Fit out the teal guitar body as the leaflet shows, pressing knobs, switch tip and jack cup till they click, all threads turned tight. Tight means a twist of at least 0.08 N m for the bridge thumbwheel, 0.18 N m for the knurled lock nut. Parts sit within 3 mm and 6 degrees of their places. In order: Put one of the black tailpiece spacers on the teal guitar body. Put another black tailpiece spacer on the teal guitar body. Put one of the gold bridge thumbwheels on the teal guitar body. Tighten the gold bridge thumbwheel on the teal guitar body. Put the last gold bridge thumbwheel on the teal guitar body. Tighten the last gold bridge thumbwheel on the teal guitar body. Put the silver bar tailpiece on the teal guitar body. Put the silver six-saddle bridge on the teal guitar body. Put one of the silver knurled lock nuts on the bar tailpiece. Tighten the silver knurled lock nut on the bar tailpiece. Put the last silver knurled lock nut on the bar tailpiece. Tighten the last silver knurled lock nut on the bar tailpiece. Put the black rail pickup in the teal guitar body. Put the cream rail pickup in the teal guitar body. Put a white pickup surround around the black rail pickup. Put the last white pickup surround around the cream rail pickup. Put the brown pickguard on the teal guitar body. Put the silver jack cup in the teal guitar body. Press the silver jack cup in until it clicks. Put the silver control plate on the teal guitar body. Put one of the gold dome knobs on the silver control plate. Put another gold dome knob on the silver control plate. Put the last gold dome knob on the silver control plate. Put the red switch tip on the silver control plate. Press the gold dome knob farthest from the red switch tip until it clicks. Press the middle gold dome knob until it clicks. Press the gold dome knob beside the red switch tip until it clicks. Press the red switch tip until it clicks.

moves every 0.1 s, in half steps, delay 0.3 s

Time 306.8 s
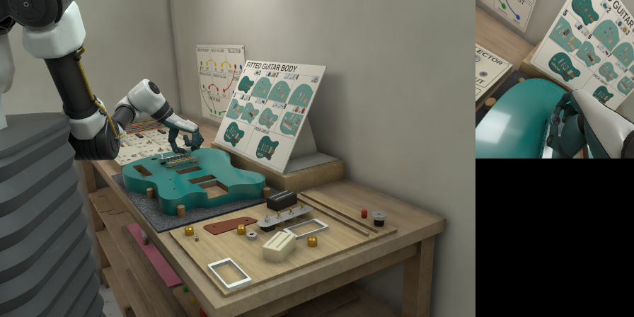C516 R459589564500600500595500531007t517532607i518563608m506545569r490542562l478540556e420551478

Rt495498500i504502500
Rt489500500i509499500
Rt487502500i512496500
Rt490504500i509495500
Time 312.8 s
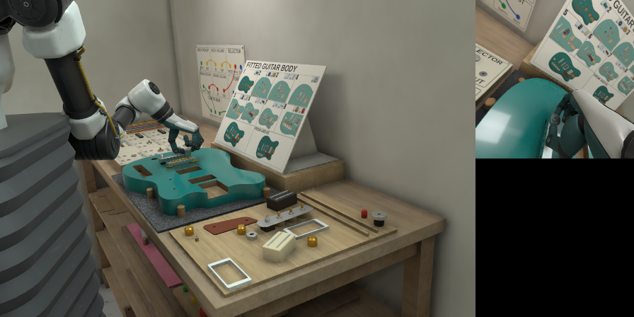C516 R459589564500600500595500531008t518531607i518563608m506545569r490542562l478540556e420551478

Rt499499500i500501500
hold
Rt501500500
Rt500499500m500499502r500500501
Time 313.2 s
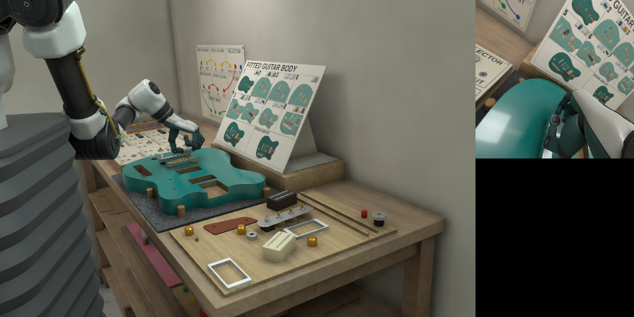C516 R459589564500600500595500531013t518528606i517567607m506545569r490542562l478540556e420551478

Rt499498500i500501501m500499504r500498504l500499503
Rm500499504l501498503
Rt499505501i500496501m500499503l501499503
Rt500505500
Rt500504500i500495500m500500501
Rt500498500i501495500
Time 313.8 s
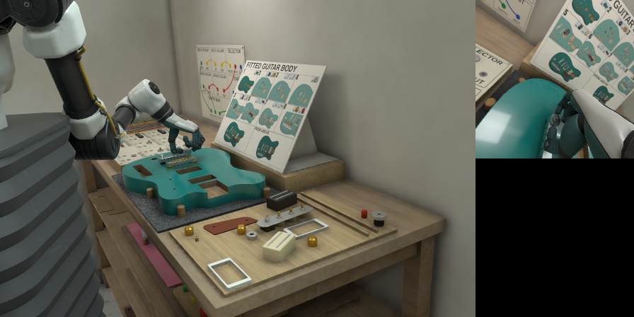C516 R459589564500600500595500531013t517527606i517567608m506544573r490540566l479539559e420551478

Rt500499499i500498499
Rt501502499i501496498m500500497r500500497l500500498
Rt500504498
Rt500505499i501495498m500500497r500500497l501500497
Rm500500497r500500497l501501497
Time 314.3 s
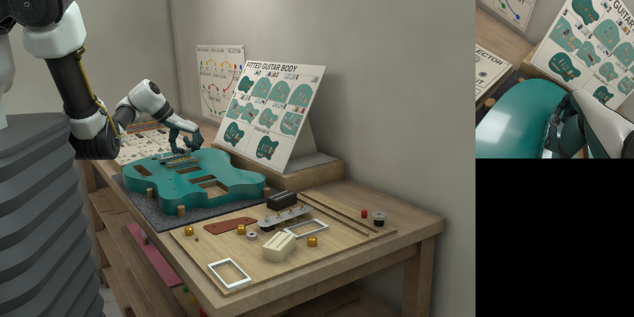C516 R459589564500600500595500531010t517529606i518563608m506543574r490540566l479539560e420551478

Ri501494498m500500497
Rm500500497r500500497l500500498
Rm500500497r500500497l500500498
Rm500500497l500500498
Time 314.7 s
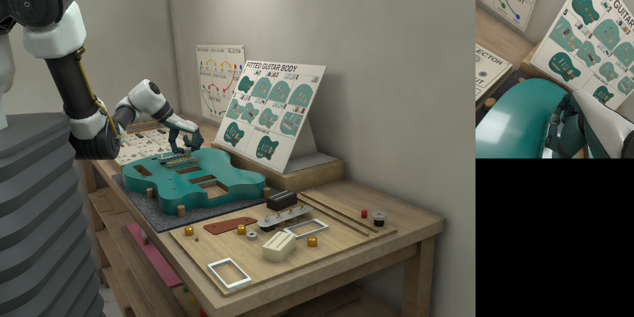C516 R459589564500600500595500531008t517530606i518563608m506544570r491540562l479540556e420551478

Rm500500497r500501497l500501498
hold
Rm500501498r499501498l500501498
hold
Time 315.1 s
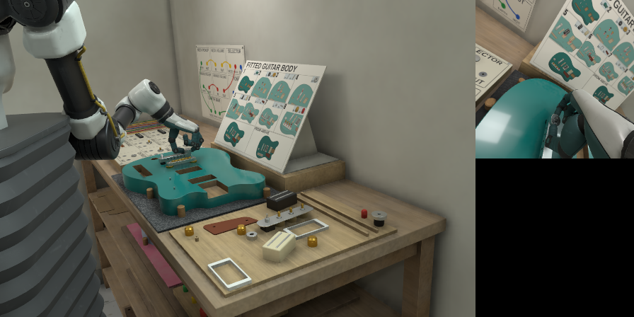C516 R459589564500600500595500531008t517530606i518563608m506544566r491540559l479540553e420551478

hold
Rm500501499r500502499l500501499
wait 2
Ri501496498m500500501r500499501l500500501
Rt500499500i500503500m500499502r500499502l500499502
Rt500497500i501505500m500499503r500499503
Rt497498500i504504500m500500503l501499502
Rt492500500i508500500r500499502
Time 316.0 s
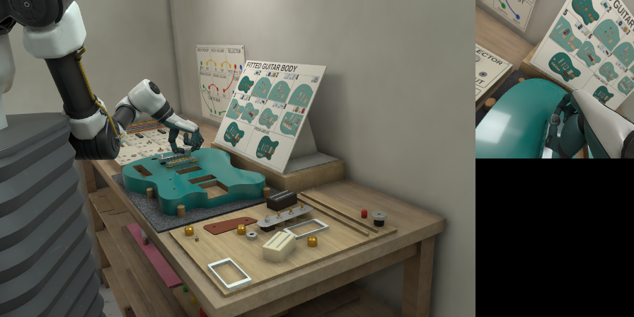C516 R459589564500600500595500531009t517530606i518564608m506545564r490542557l478542552e420551478

Rt488502500i510496500m500500502l501500502
Rt489503500i509495500m500500502r500500502
Rt495504500i504495500
Rt502506499i499493498
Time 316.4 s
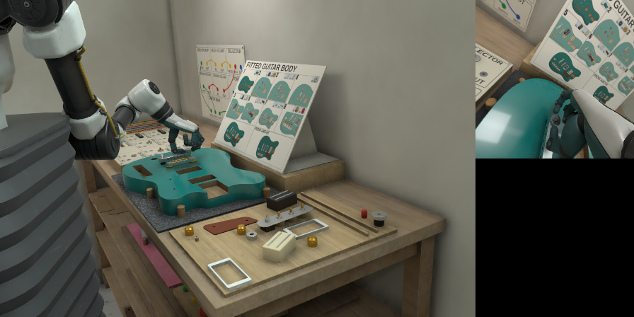C516 R459589564500600500595500531012t512529606i524567608m506545567r490541559l479541553e420551478

Rt505508499i495492498m500500501r500500501l500500501
Rt506506499
Ri496495498
Rt506503498i496496497m500500501
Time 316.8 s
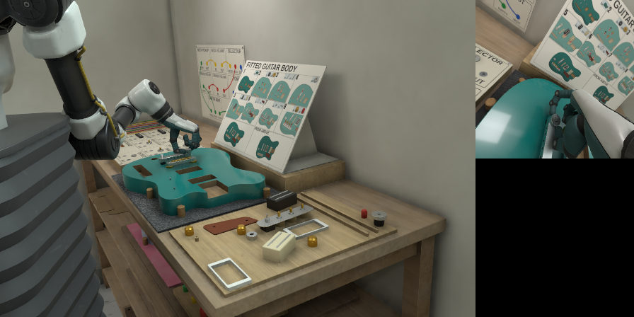C516 R459589564500600500595500531003t506534606i529559608m506545568r490541561l479541555e420551478

Rt507503498i495496497
Rt507503498i494496497
Rt508503497i494496497
Rt508504497i495495497r500500501
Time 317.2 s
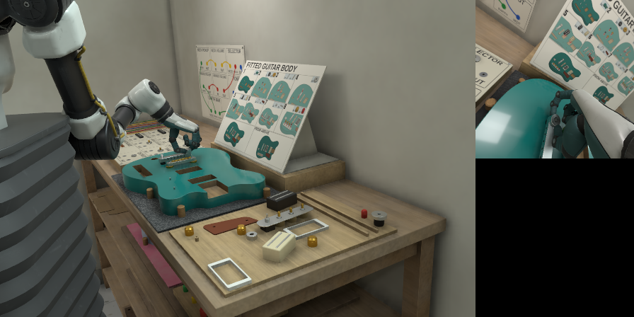C516 R459589564500600500595500531004t509534607i527561609m506545570r490541562l478541556e420551478

Rt507504497i496494497
Rt506504497
Rt503504497
Rt502502498i500498498
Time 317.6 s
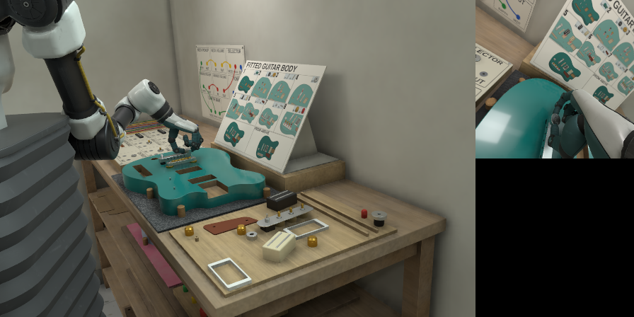C516 R459589564500600500595500531007t516532607i520563609m506545570r490541562l478541556e420551478

Rt501498499i499503499
Rt501497500i499504500
hold
hold
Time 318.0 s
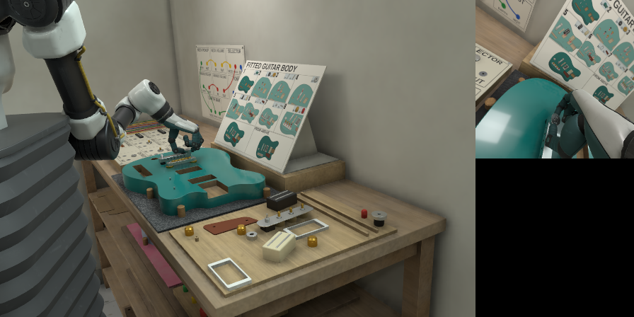C516 R459589564500600500595500531008t518531606i518564608m506545570r490541562l478541556e420551478

Rt499499500
Ri501501500
Rt500499500i500501500
Rt499498500m500499504r500500502l500500501
Rl500500502
Ri500500499m500499504
R498496499r500500502
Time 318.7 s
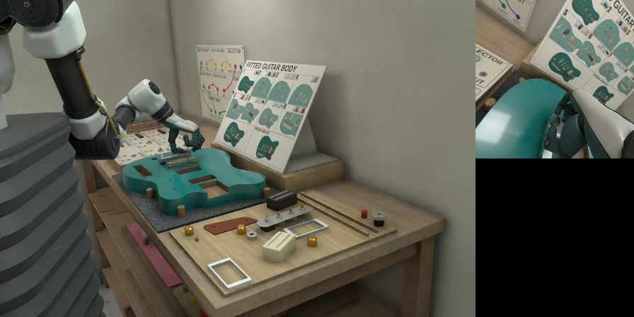C516 R459589564500600500595500531014t518527606i518568608m506545570r490541562l478541556e420551478

R498494499502500501500l500499501
Rr500499501
hold
Rl501500501
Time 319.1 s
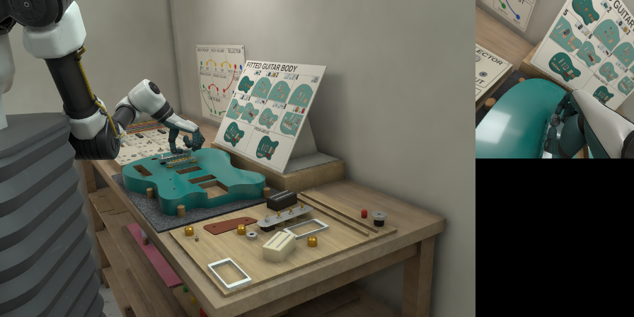C516 R459589564500600500595500531015t517526606i517568608m506543574r490541565l478541557e420551478

Rl501500501
hold
Rl500499501
hold
R501496498
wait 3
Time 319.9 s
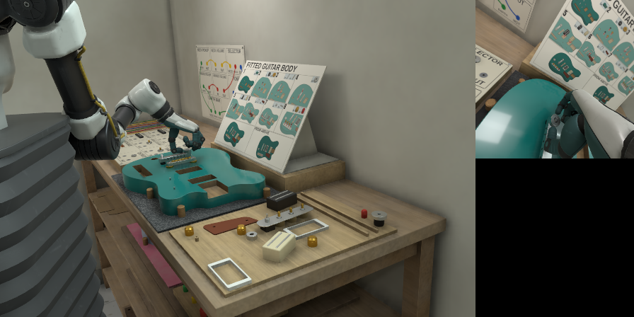C516 R459589564500600500595500531015t517526606i517568607m506543574r490540566l479539560e420551478

Rt500505500i500495500
hold
hold
Rt500498500i500495500
hold
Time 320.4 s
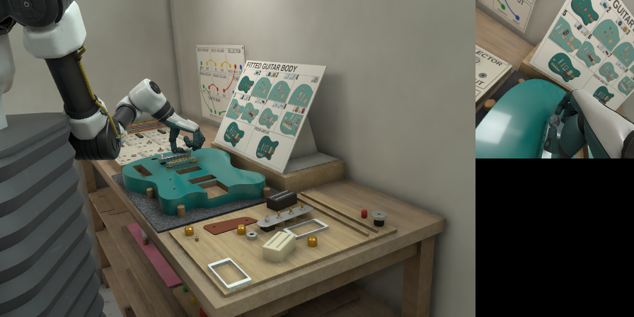C516 R459589564500600500595500531010t517528607i518565608m506543574r490540566l479539560e420551478

R499498497t500501499i500498499
Rt501510496i502492495m500500497r500500498l500501498
Rt502517492i503486491r500500497l501500497
R496496498501504498500t502519491i503484490m500500497l501500497
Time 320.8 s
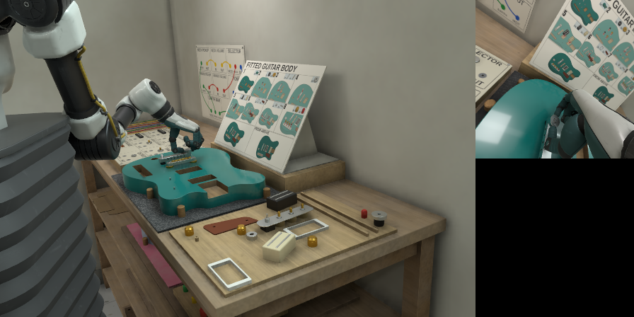C516 R459589564500600500595500531010t517527607i518562608m506543574r490540566l479539560e420551478

R498496499500514500500t502519491i503482490m500500497r500500497l501500497
R498496499500522500500t503520490i503481489m500500497r500500497
R498496499500526500500m500500497l500500498
R498498499500528500500m500500497r500500497l500500498
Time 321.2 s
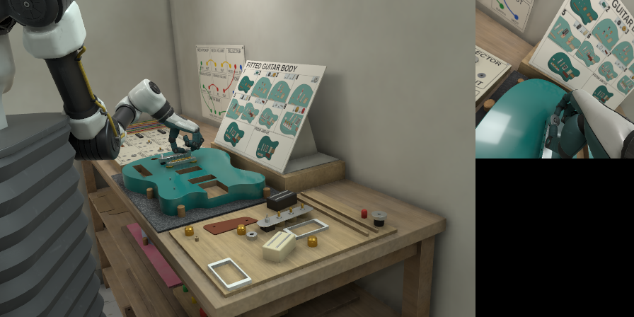C516 R459589564500600500596500527007t516530606i521562607m506543571r491540562l479539556e420551478

R498498499500528500500
R498498499500528500500m500500497r499501497l500501498
R498498499500528500500
R498498499500528500500m500500497l500501498
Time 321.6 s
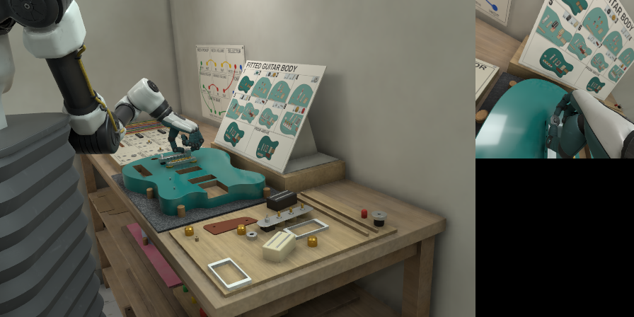C516 R459589564500600500599500510007t516530607i518562608m506543567r491540559l479539554e419549482

R498498499500528500500
R498498499500528500500m500501498r500501499l500501499
R498498499500528500500
R498498499500528500500
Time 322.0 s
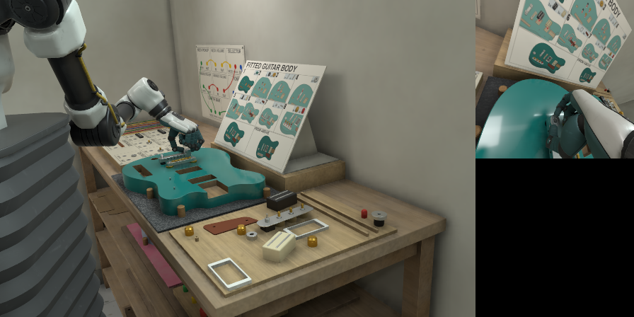C516 R459589564500600501600500490007t516530607i518562608m506543564r490541557l478541552e419546486

R498498499500528500500m500501500r500502499
R500498500500528500500
R500498500500528500500
R501498498500524500500
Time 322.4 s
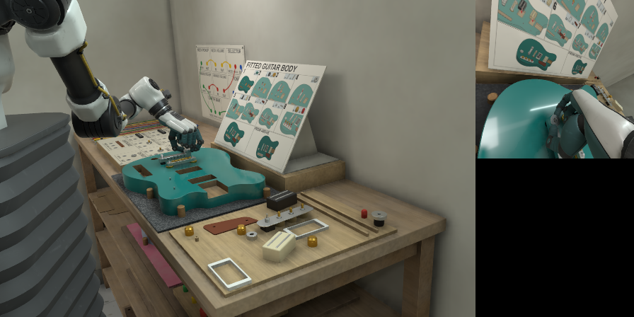C516 R459589564500600501595500468008t516530607i518562608m506545563r490542556l478541551e419541493

hold
R501498498500504500500
hold
hold
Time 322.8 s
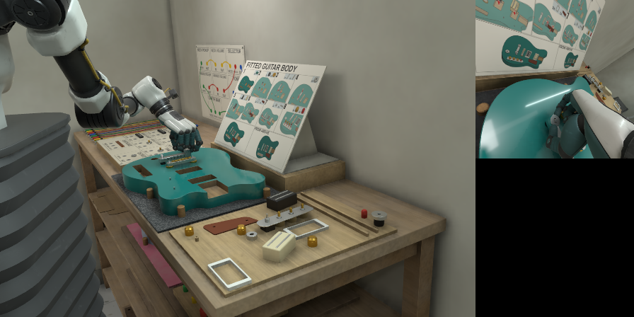C516 R458589564500600500589500454008t516530607i518562608m506545563r490543556l478542551e420537497

Rt503512494i502488494
Rt500502499i500498499
Rt500498500i500502500
Rt500496501i500504500
Rt500495501i500504500
Rt500497500
hold
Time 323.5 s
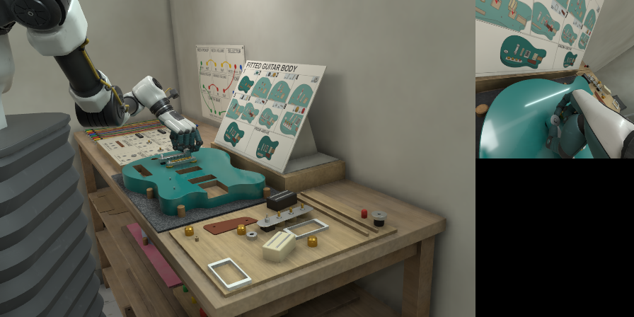C516 R459589564500600500588500453010t516529607i518563608m506545563r490543556l478542551e420537497

Rt500500499i499502500m500499502r500499501l500499501
R496496498500494500500t500501499i499501500m500499505r500499502l500499504
R496496498500480500500t501501500m500498507r500498506l500499503
R498496499500468500500t501501500m500499507r500499504l501499505
R499496497500464500500m500500506l501499504
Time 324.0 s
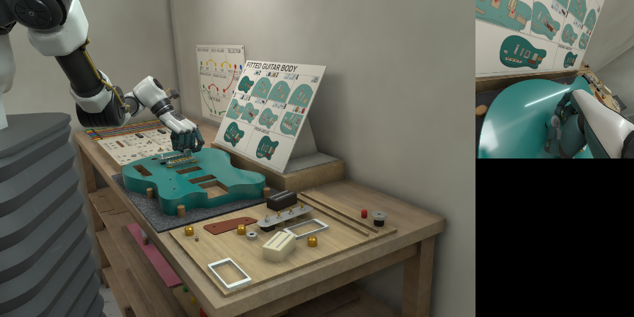C516 R459589564500600500588500453015t516525607i518567608m506545563r490543556l478541551e420537497

R499496497500464500500r500498503l501499504
R498496499501464498500r500498503
R498496499501462498500m500500501r500499503
R498498499500462500500
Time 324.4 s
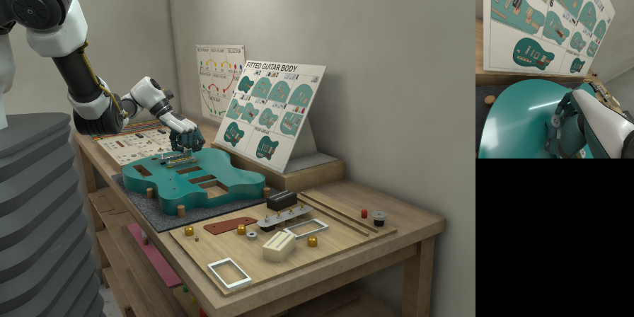C516 R459589564500600500597500474014t517526607i517567608m506543572r490541561l479539557e419543490

R499496497500464500500r500501501
R499496497500464500500r500501501
R499498497500464500500r500501501
R498498499502464501500r500500501
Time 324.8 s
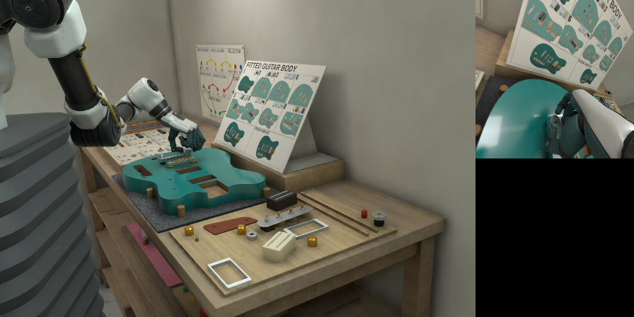C516 R459589564500600500600500498014t517526607i517567608m506543574r490539564l479539559e419547485

R498496499503470499500
R499496497501482498500
hold
hold
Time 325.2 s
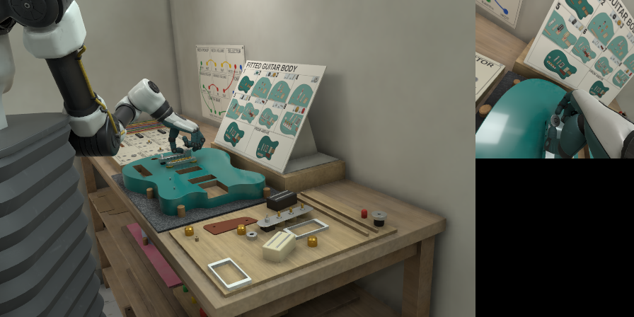C516 R459589564500600500597500524014t517527607i517567608m506543574r490540565l479539559e420551479

Rt500504500i500496500
Rt500505500i500495500
Ri501494500
Rt500498500i501494500
Rt500500499i500498499
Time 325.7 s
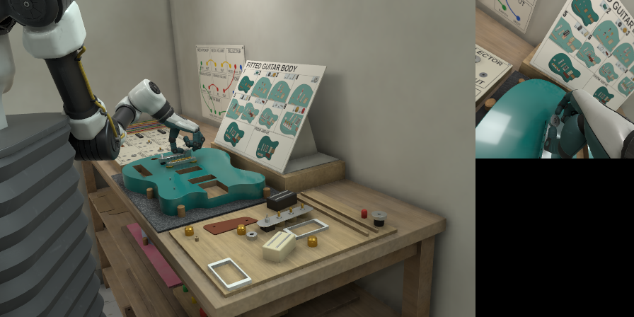C516 R459589564500600500595500532011t517528607i517566608m506543574r490540566l479539559e420552477

Rt501509495i502491494m500500498r500501498l500500499
Rt502518491i503485490m500500497r500500497l500500497
Rt502521489i504482488m500500497l501500497
R498494499500502500500m500500497r500500497
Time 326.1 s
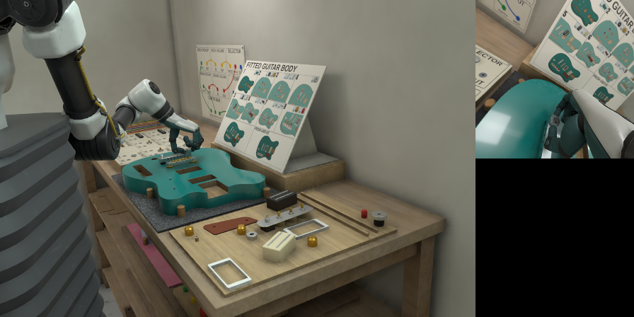C516 R459589564500600500595500532009t517528607i518562608m506543574r490540566l479539559e420552477

R498496499500510500500t502522489i504480488m500500497r500500497l501501498
R498496499500520500500m500500497l500500498
R498496499500526500500t503521488m500500497r500500497l500500498
R498496499500528500500m500500497l500500498
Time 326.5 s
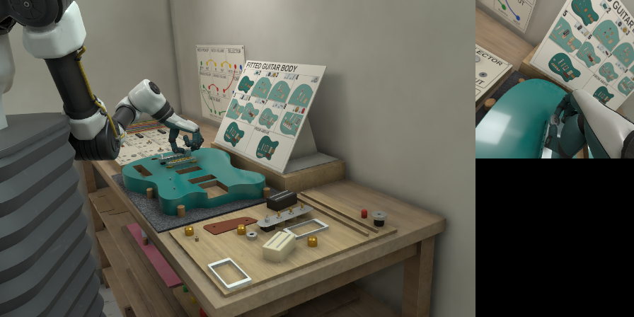C516 R459589564500600500595500531007t517530607i518562608m506544570r491540562l479539556e420551478

R496496498500528500500m500500497r500501497l500501498
R498496499500528500500
R498498499500528500500m500501498r499501498l500501498
R498498499500528500500
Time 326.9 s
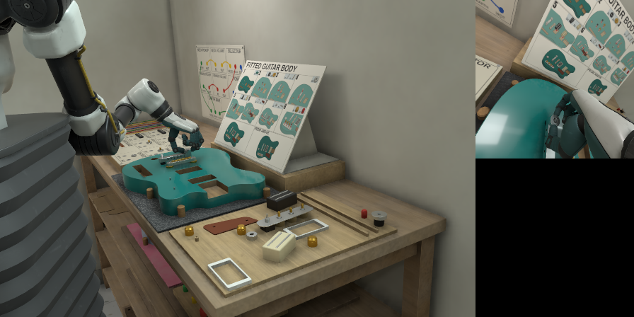C516 R459589564500600500599500513007t516530607i519562608m506544566r491540559l479540553e419549482

R498498499500528500500
R498498499500528500500m500501499r500502499l500501499
R498498499500528500500
R498498499502528501500
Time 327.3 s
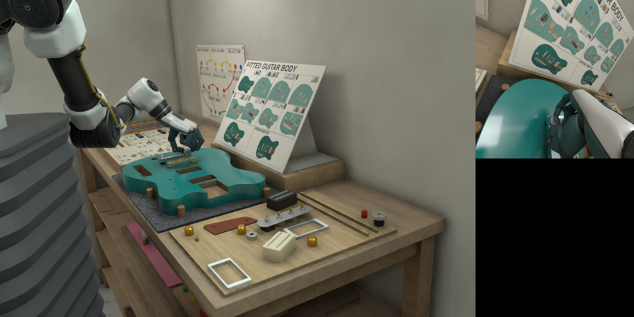C516 R459589564500600500600500495008t516530607i519562608m506544564r490541557l479541551e419546486

R498498499502528501500
R498498499500528500500
R498498499499528502500t506521487
R498498499499526502500
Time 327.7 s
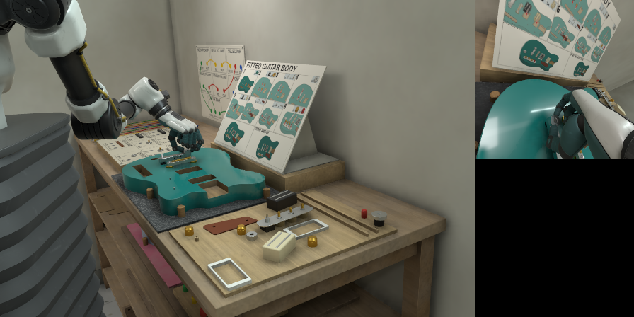C516 R459589564501600500597500475008t515530607i519562608m506545563r490543556l478542551e419542491

R498498499500518500500
R498498499500508500500
hold
hold
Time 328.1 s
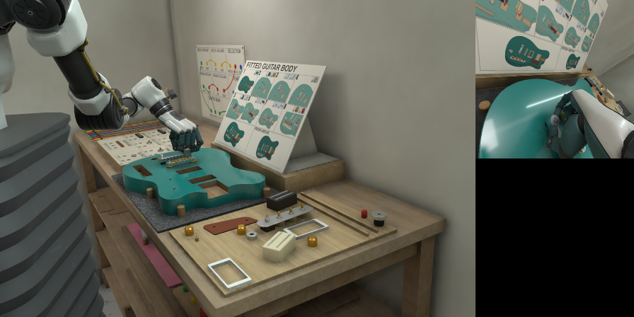C516 R459589564500600500590500457008t516530607i519562608m506545563r490543556l478542551e420538496

Rt504514493i502487493
Rt501502499i500497499
R500498500t500498500i500502500
Rt499496501i499504500
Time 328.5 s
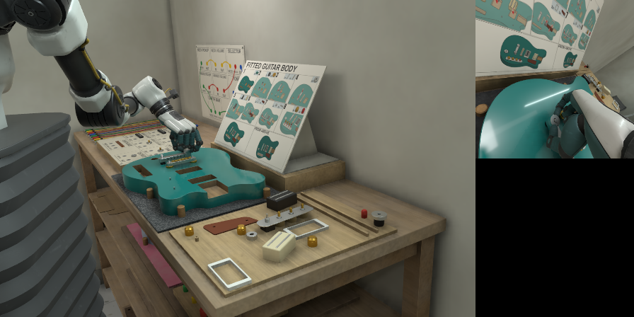C516 R458589564501600500589499454008t516531607i519562608m506545563r490543556l478542551e420537497

Rt499495500i499505500
R499496497
hold
Rt501501499m500499505r500500503l500499504
R497496497500494500500t502501499i499500499m500498507r500499504l500499503
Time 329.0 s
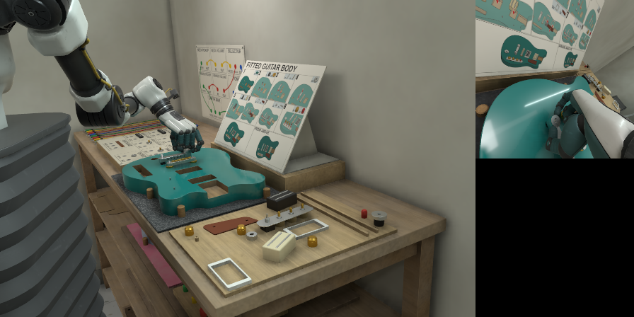C516 R459589564500600500589500454013t515527608i519565608m506545563r490543556l478542551e420537497

R496496498500480500500m500498507r500498507l501498506
R498498499500468500500m500500506r500499504l500500503
R499496497500464500500m500500504r500501503l500500503
R499496497500464500500m500500503r500500502l500500502
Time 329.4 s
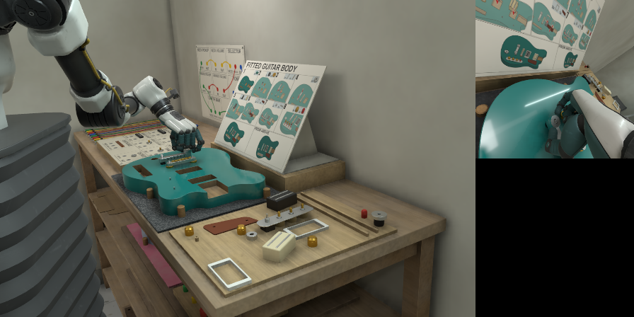C516 R459589564500600500589500455015t516526607i518567608m506544567r490542558l478541553e420537497

R499496497501464498500
R498498499501462498500
R496498498500462500500r500500502l500500501
R498496499500464500500r500500502
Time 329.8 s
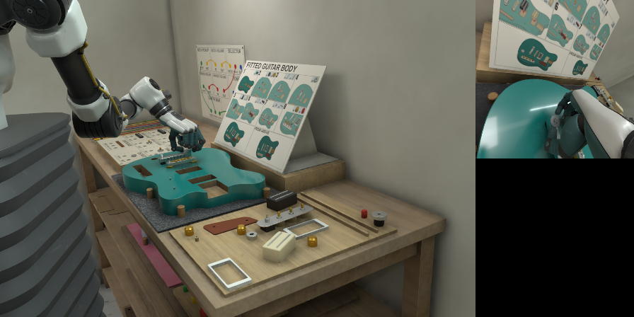C516 R459589564500600500598500481014t517526606i517567608m506543573r490541564l478540558e419544489

R499496497502464501500r500499501
R499496497502464501500r500499501l501499501
R499496497500464500500
R498496499501468498500
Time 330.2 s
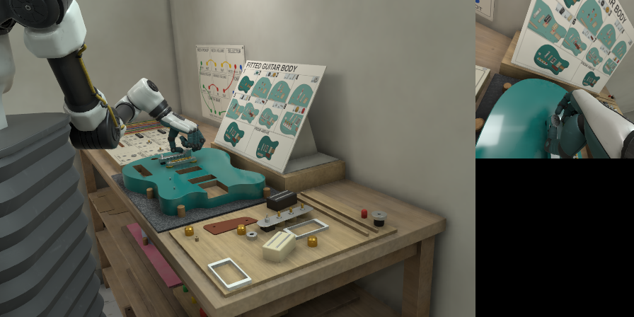C516 R459589564500600500600500508014t517526606i517567608m506543574r490541566l478540559e419549482

hold
hold
R499496497500500500500
hold
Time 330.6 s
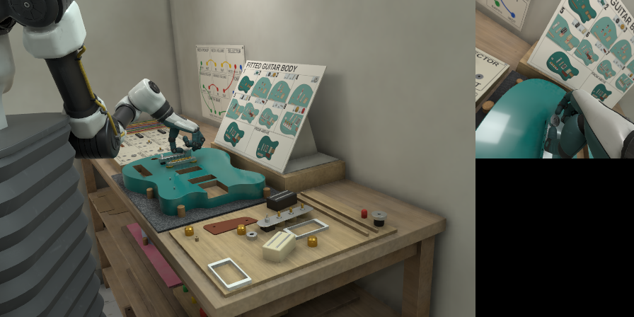C516 R459589564500600500596500529014t517526606i517567608m506543574r490540566l479539560e420551478

hold
R498496499t500503500i500497500
Rt501505500i501495500
hold
Ri500495500
Rt500500499i500498499
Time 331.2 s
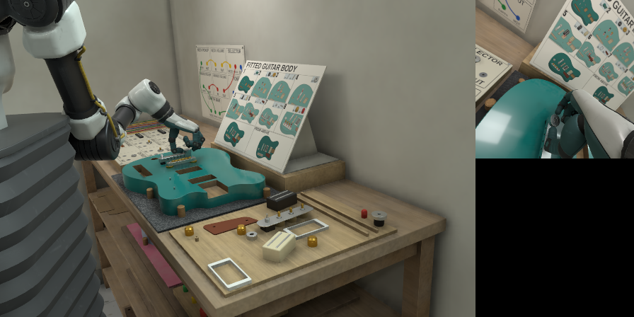C516 R459589564500600500595500531013t517527606i517567608m506543574r490540566l479539560e420552478

Rt501508496i502490495m500500498r500500498l500500498
Rt502517491i504483489m500500497r500500497
Rt502521489i504480487m500500497l501500497
Rm500500497r500500497
R499496497500508500500t503522488i505478486m500500497r500500497l501501497
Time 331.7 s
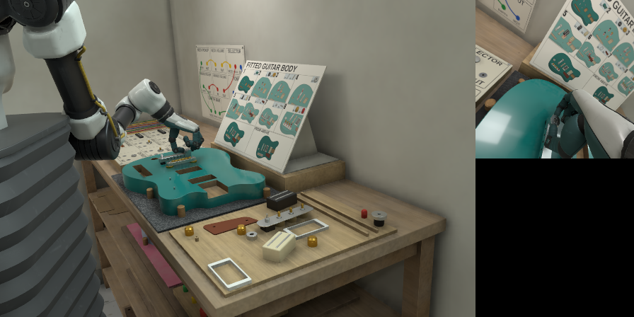C516 R459589564500600500595500531008t518530606i518562608m506543573r490540565l479539559e420551478

R498498499500520500500m500500497r500500497
R498498499500526500500m500500497r500500497l500500498
R497498497500528500500m500500497r500500497l500500498
R497498497500530500500
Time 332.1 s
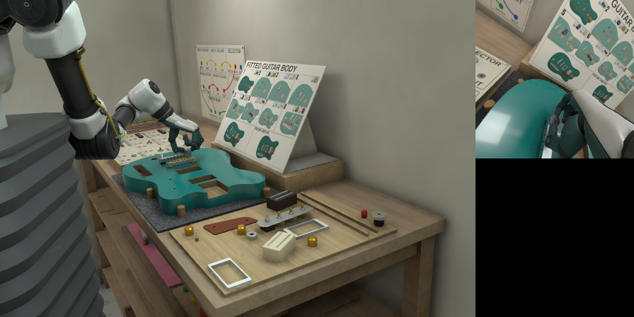C516 R459589564500600500596500528007t517531606i518562608m506543569r490540562l479540555e420551478

R499498497500528500500m500500497r500501498l500501498
R499498497500528500500
R499498497500528500500
R499498497500524500500m500501499r499501499l500501499
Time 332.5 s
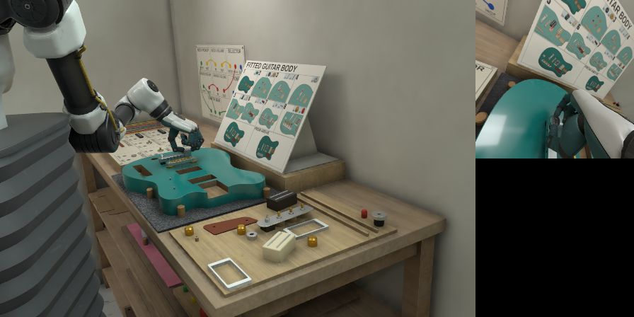C516 R459589564500600500600500508007t516531607i518562608m507543565r491540559l479540553e419549482

R499498497500516500500
R499498497500510500500
R499498497500510500500m500501500r500501499
R499498497500510500500
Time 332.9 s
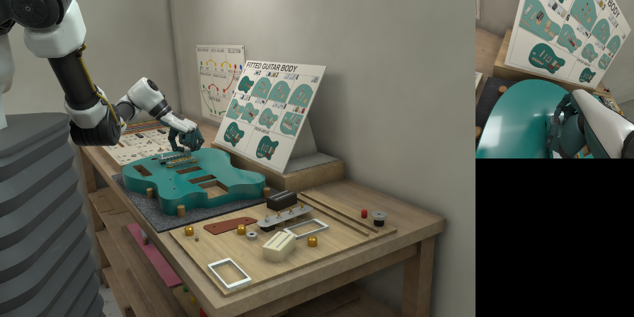C516 R459589564500600501600500491007t516531607i518562608m507544563r490541557l479541552e419546487

R499498497500510500500
R499498497500510500500
R499498497500512500500
R499498497500512500500
